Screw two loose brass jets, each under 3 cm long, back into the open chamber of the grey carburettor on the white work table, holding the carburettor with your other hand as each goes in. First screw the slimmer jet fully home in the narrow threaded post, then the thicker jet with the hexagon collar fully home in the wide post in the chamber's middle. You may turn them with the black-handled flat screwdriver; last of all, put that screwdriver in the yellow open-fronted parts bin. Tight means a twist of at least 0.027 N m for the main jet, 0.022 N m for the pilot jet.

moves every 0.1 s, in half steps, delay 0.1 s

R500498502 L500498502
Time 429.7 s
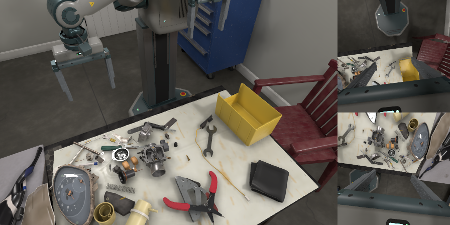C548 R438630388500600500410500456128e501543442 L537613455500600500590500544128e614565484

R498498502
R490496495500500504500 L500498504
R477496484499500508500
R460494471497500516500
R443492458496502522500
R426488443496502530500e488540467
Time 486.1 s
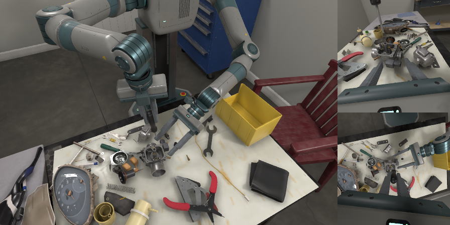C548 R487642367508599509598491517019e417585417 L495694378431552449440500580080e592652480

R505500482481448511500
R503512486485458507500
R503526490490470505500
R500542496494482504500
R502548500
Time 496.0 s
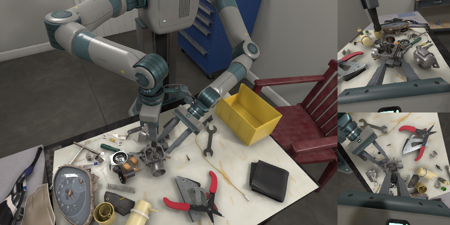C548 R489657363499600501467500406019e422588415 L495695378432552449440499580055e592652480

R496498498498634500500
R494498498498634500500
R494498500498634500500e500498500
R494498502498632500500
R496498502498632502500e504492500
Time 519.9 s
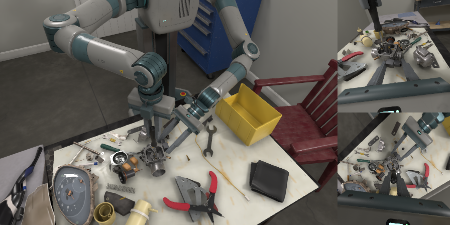C548 R488656364499600501594501465019e420591415 L495695378432552449440499580055e592652480

R504498502
hold
hold
R500498504
R498498504
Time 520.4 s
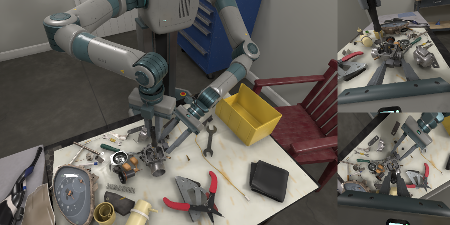C548 R489656364499600500594501465019e420590415 L495695378432552449440499580055e592652480

hold
R496498504
hold
R496498504
R500500504
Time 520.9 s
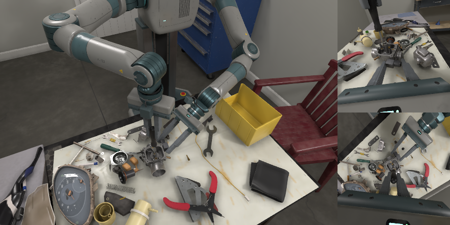C548 R488657364500600500594500465019e419590415 L495695378432552449440499580055e592652480

hold
R502500502
hold
R502498502
hold
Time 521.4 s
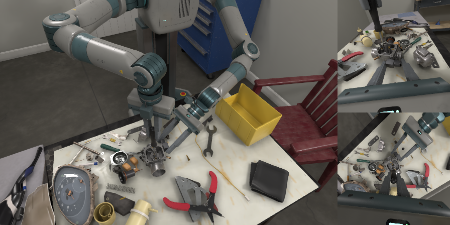C548 R488657364499600501593501465019e420590415 L495695378432552449440499580055e592652480

hold
R502498502500514500500
R502498502500534500500
R504498500500570500500
R504498502498600500500e512496495
R504498500498620500500
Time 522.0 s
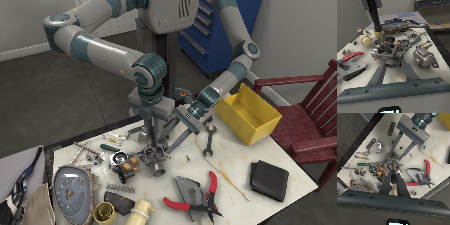C548 R488657364499600501582501442019e420590415 L495695378432552449440499580055e592652480

R504498500498628500500
R504498496500630500500e510496499
R504500496500630500500
R502498496500630500500
R500498498498630500500e506496498
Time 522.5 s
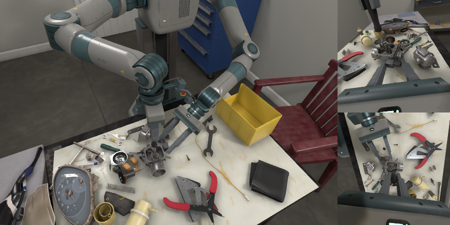C548 R489657363499600501501501400019e421589415 L495695378432552449440499580055e592652480

R500498498498630500500
R498498498498630500500
R496498496500630500500e508494499
R496498498500630500500
R496498500498630500500
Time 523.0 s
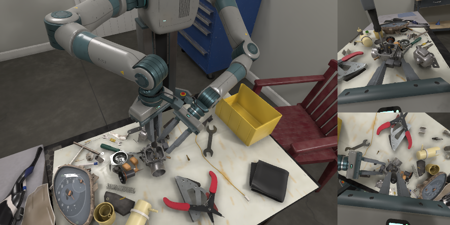C548 R488657362499600501419500442019e422587415 L495695378432552449440499580055e592652480

R496498502498630500500
R496498502498630500500e500498500
R496498502500624500500
R498498502500588500500
R500498504498546500500
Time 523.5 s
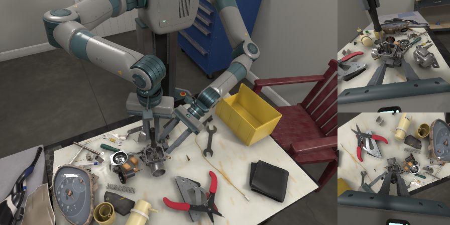C548 R487657362499600501405499532019e421587415 L495695378432552449440499580055e592652480

R500498504498516500500
hold
hold
hold
R502496500500494500500
